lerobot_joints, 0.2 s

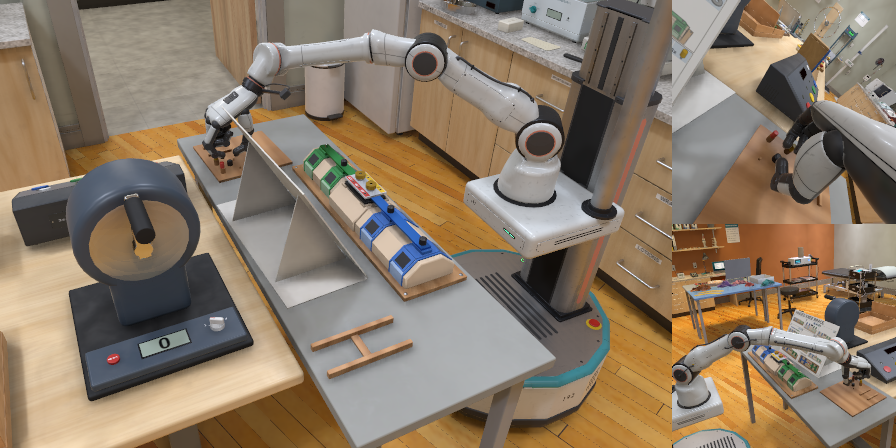R joints 37 54 47 21 60 -77, 794 -386 32, 9 2 -100, 99 13 10, 8, tips 24 45 155, 25 88 157, 9 61 106, -14 57 94, -30 55 84. Torso joints 321. Base. Camera 1108 1013 825, -34 -73 -59, -91 41 2
{"j1.pos": 36.5, "j2.pos": 54.5, "j3.pos": 47.2, "j4.pos": 21.1, "j5.pos": 60.4, "j6.pos": -76.8, "grip.pos": 6, "thumb_x.pos": 24.2, "thumb_y.pos": 45.3, "thumb_z.pos": 154.6, "index_x.pos": 25.1, "index_y.pos": 88.5, "index_z.pos": 156.7, "middle_x.pos": 9.0, "middle_y.pos": 61.3, "middle_z.pos": 105.6, "ring_x.pos": -14.1, "ring_y.pos": 56.8, "ring_z.pos": 93.9, "little_x.pos": -30.2, "little_y.pos": 55.2, "little_z.pos": 84.4, "t1.pos": 320.5, "forward.pos": 0.0, "left.pos": 0.0, "turn_left.pos": 0.0}

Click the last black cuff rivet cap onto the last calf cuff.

{"j1.pos": 36.3, "j2.pos": 54.6, "j3.pos": 48.5, "j4.pos": 22.3, "j5.pos": 58.8, "j6.pos": -77.3, "grip.pos": 6, "thumb_x.pos": 24.3, "thumb_y.pos": 45.7, "thumb_z.pos": 154.7, "index_x.pos": 25.1, "index_y.pos": 88.0, "index_z.pos": 156.5, "middle_x.pos": 8.9, "middle_y.pos": 61.9, "middle_z.pos": 105.4, "ring_x.pos": -14.2, "ring_y.pos": 56.8, "ring_z.pos": 93.2, "little_x.pos": -29.8, "little_y.pos": 55.1, "little_z.pos": 84.5, "t1.pos": 320.6, "forward.pos": 0.1, "left.pos": 0.0, "turn_left.pos": 0.0}
